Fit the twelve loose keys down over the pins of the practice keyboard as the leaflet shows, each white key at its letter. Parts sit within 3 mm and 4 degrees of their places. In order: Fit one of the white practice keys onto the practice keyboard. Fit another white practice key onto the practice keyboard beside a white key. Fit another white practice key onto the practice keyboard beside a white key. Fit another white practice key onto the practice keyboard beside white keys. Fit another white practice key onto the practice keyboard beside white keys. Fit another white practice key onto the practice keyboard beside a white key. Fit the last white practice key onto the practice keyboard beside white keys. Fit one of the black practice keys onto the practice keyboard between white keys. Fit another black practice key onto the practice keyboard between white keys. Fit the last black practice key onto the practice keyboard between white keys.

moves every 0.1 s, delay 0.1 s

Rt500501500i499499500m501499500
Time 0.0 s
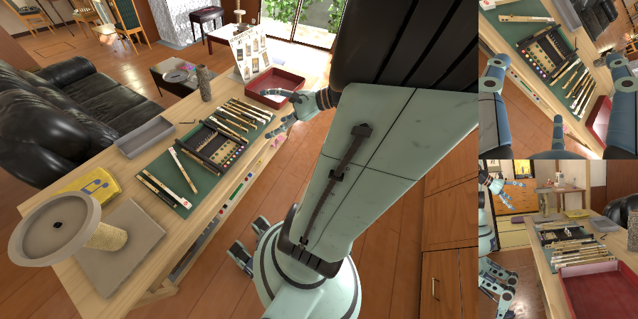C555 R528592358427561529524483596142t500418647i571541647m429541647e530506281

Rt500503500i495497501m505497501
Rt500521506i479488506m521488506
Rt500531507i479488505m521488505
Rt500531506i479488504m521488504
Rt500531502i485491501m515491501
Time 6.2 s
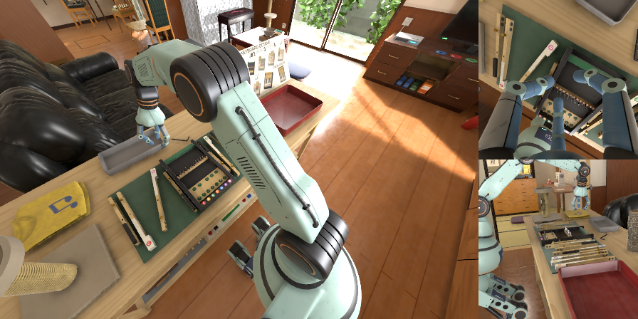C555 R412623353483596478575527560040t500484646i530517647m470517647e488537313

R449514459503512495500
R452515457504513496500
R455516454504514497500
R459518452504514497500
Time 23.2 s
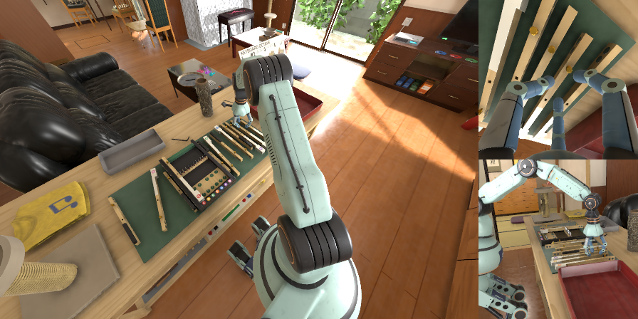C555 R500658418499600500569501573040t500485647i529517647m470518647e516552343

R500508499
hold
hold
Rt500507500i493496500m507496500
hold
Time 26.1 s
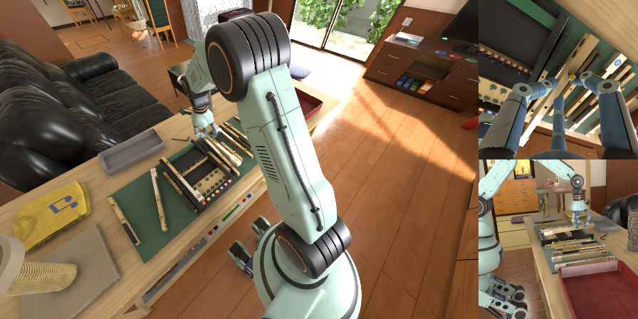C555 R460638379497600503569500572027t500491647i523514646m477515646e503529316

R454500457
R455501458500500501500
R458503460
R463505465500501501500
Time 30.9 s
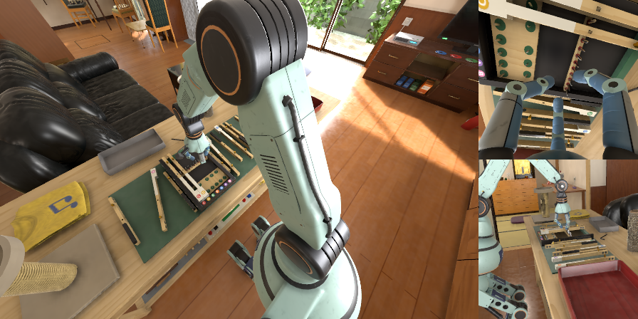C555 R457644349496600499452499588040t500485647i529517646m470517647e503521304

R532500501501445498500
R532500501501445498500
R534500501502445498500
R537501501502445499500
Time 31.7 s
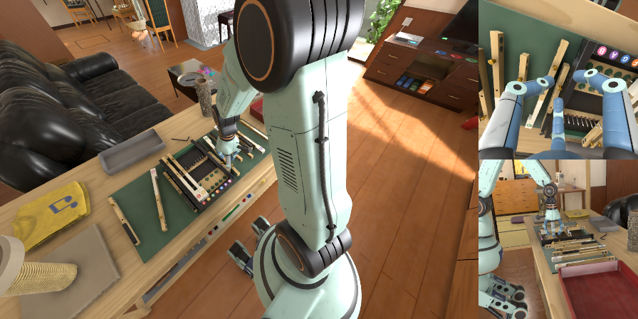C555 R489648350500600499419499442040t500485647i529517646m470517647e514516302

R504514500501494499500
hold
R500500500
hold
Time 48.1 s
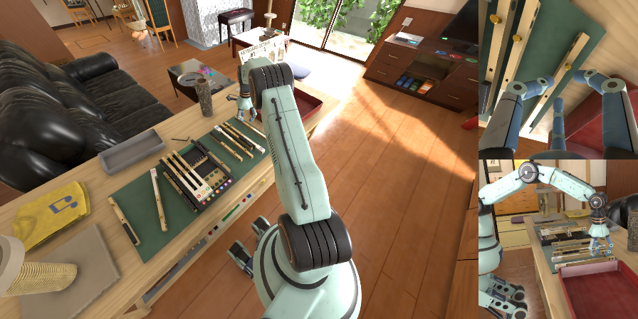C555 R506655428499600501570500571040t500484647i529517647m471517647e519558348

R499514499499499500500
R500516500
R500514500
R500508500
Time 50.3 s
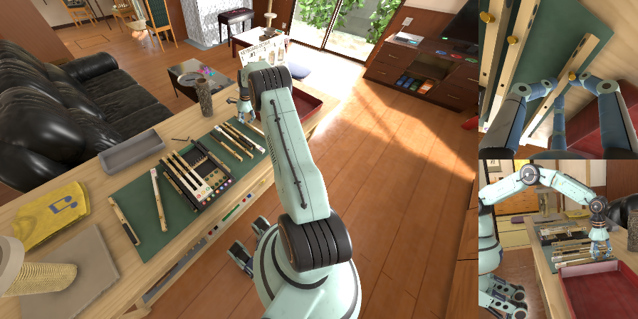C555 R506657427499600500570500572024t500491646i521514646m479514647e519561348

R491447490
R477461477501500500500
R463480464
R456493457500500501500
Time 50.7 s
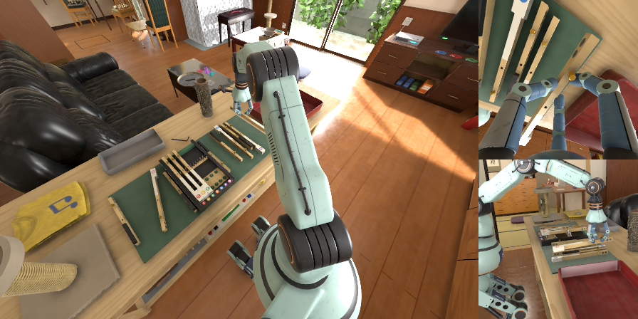C555 R500640422499600501570500572024t500491646i522514646m479514647e517547341

R456498456500500501500
R456500456500500501500
R455500455500500501500
R454501455500500501500
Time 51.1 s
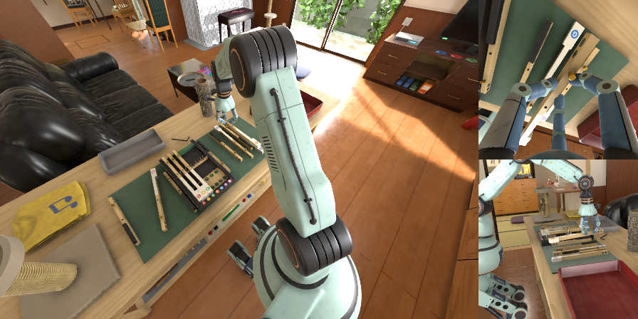C555 R479638400498600503570499572024t500491646i522514646m479514647e510536328

R456501456500500501500
R455501455500500501500
R456500456500500501500
R455500456500500501500
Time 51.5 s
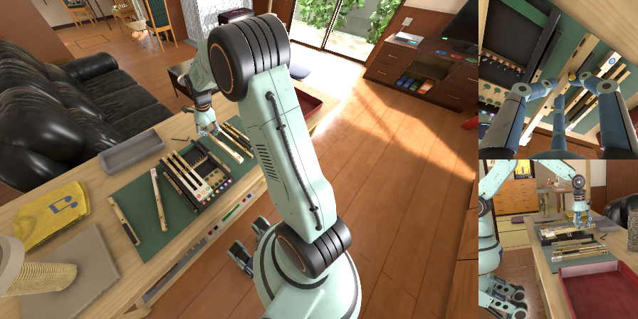C555 R459638380497600504570499572024t500491646i522514646m479514647e503530317

R456500456500500501500
R459502459500500501500
R463504464500500501500
R475511475
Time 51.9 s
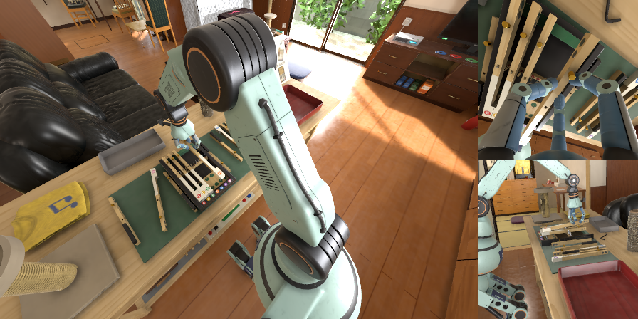C555 R441639361496600505570499572024t500491646i522514646m479514647e497527309

R486515486
R494510495
hold
R501500500500500501500
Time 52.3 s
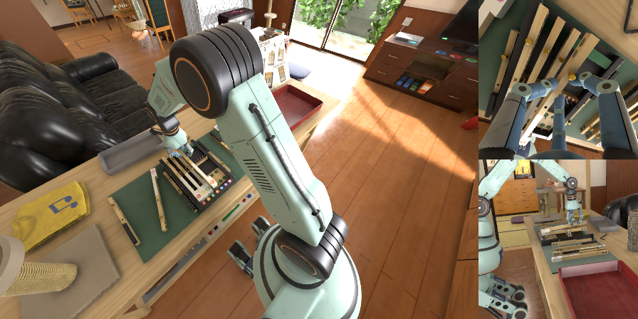C555 R435644355496600505570499572024t500491646i522514646m479514647e492529307

hold
hold
R500500501
R499502501501501499500
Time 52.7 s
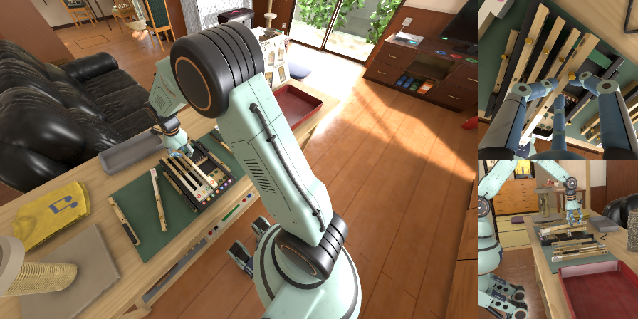C555 R435644355495600505570500572024t500491646i522514646m479514647e493529307

R499504501502502497500
R499505500
R500505500
R501505500
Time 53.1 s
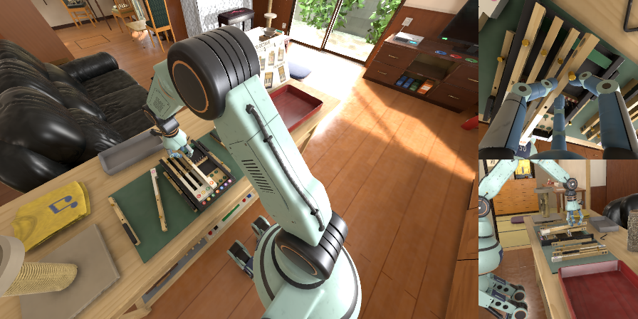C555 R435645356498600507571497570024t500491646i522514646m479514647e491530307

R500505500
R500506500
R500506500
R500505500
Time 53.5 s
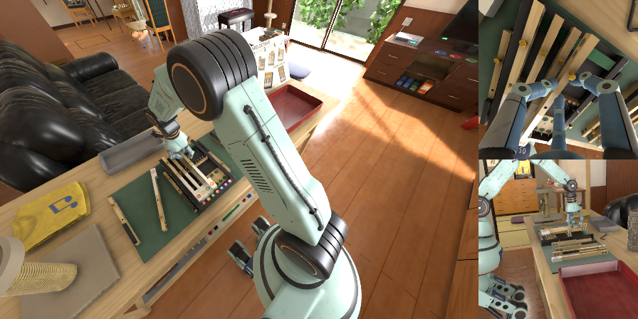C555 R435648356498600507571497570024t500491646i522514646m479514647e490531308

R500505500
R500505500
R500504500
hold
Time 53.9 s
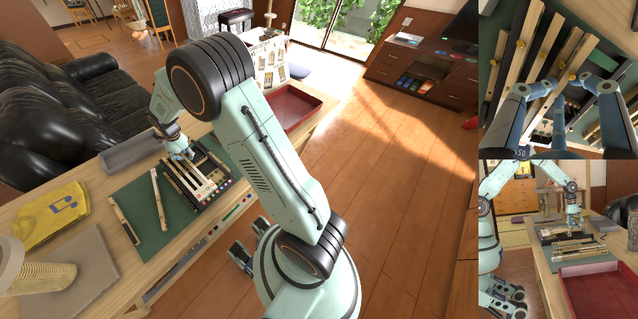C555 R435650356498600507571497570024t500491646i522514646m479514647e490532309

hold
Rt500500501i502501500m498501500
Rt500490500i511506500m489506500
Rt500488498i511506499m489506499
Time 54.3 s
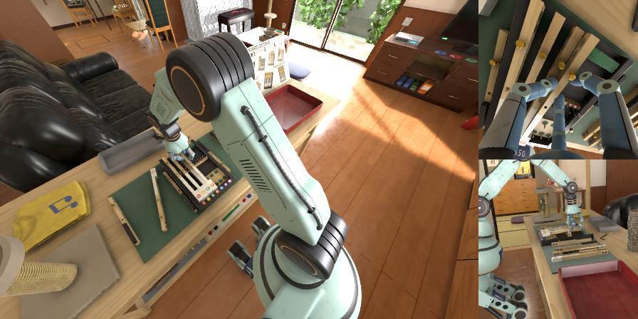C555 R435651356498600507571497570026t500489647i522515646m478515647e489533309

Rt500489497i512506499m488506499
Rt500498499i503501500m497501500
Rt500504501i499498501m501498500
Rt500506502i496497501m503497501
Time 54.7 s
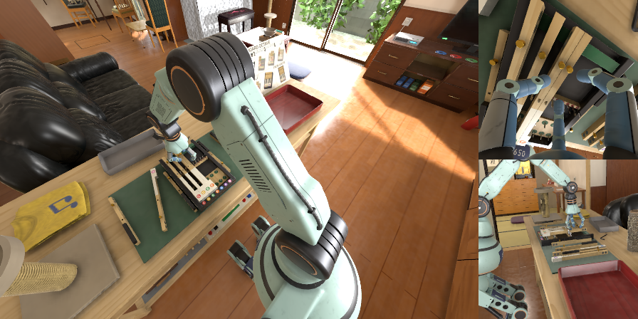C555 R435650356498600507571497570049t500479645i533520645m467520646e489533309

hold
hold
Rm501499500
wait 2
R508489502500497500500
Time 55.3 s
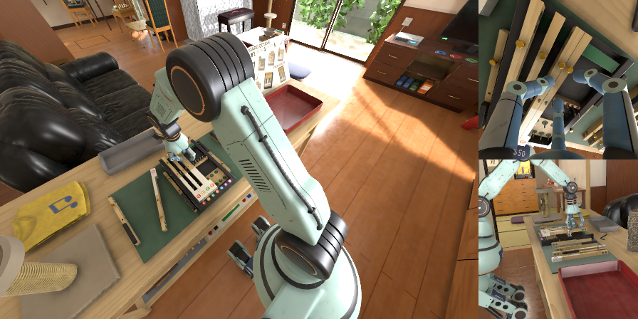C555 R435650356498600507571497570040t500485646i529517646m470517647e489533309

R518479504500491500500
R533483508500474500500
R544492512499458499500
R545498512499451498500
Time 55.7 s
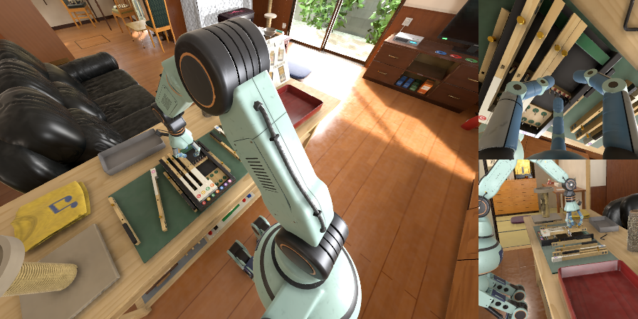C555 R443645358496600506556497583040t500485646i529517646m470517647e496527308

R541500511500449498500
R538500510500449498500
R536500509500448498500
R534500509500448498500
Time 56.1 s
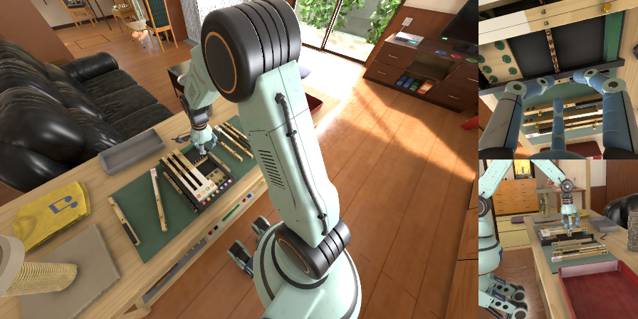C555 R461644363495600502484497599040t500485646i529517646m470517647e504524309

R533500508500449498500
R532500508501449498500
R533500509501448498500
R534500509501449498500
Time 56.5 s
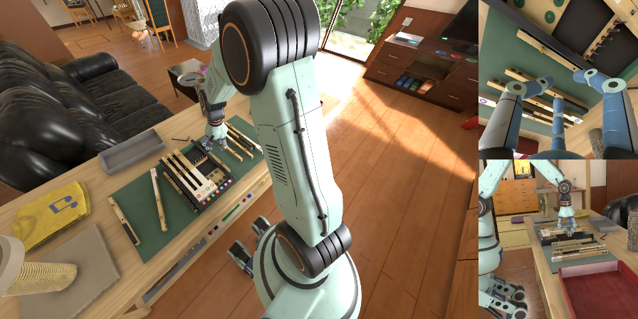C555 R476644367496600499418498558040t500485646i529517646m470517647e509522311

R535501509501449498500
R537500509502449498500
R539501509502450498500
R540507510502453499500
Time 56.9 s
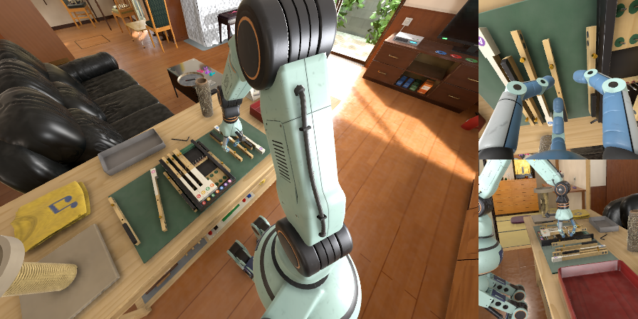C555 R492644371499600498401499484040t500485646i529517646m470517647e514521312

R538513510501459499500
R525518506501475499500
R510519502501489499500
R502513500
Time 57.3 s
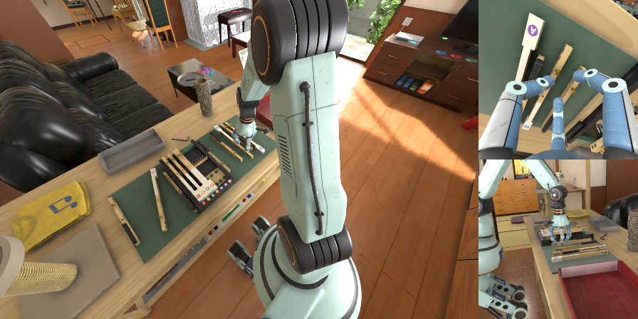C555 R507649375500600500426499433040t500485646i529517646m470517647e518522316

hold
hold
hold
Rt500498500i490494501m510494501
hold
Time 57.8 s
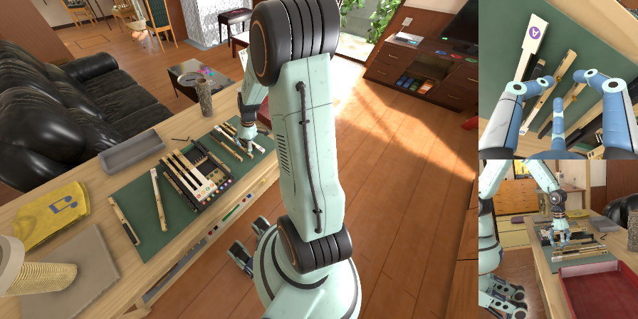C555 R508652375500600500428500430040t500485646i529517646m470517647e518524318

Ri490494501m511494500
Ri491495499m509495499
hold
hold
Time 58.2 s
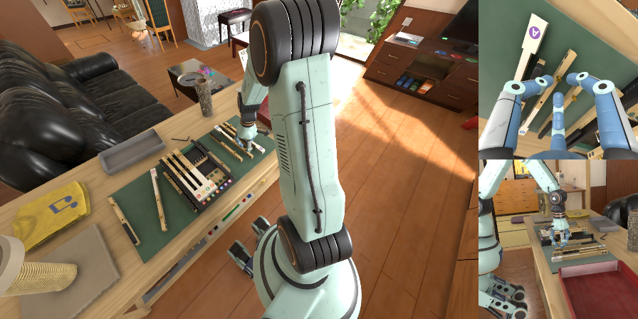C555 R508652375500600500428500431026t500483646i520512647m480511647e518524318

hold
hold
hold
R499506501499500500500
R498513501
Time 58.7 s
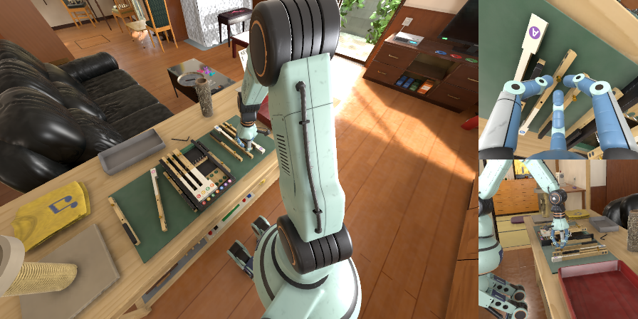C555 R508652375500600500428500431019t500483646i515509646m485509647e518524318

R498514501
R499511500
R500506499
hold
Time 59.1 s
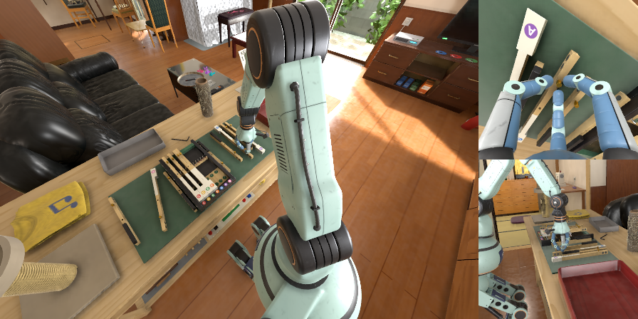C555 R507658375501600499428500431019t500483646i515509646m485509647e517527321

hold
Rt500509500i492495500m508495500
hold
hold
Rt500504500i496497500
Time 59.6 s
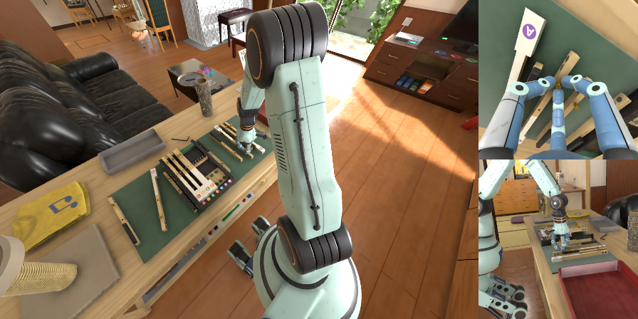C555 R507658375500600499428500431008t500489647i511506647m489506647e517527322

Rt500506499i493496498m504498499
Rt500509498i491494497m506497498
Rt500510496i489493495m508496496
Rt500511495i487492493m509495495
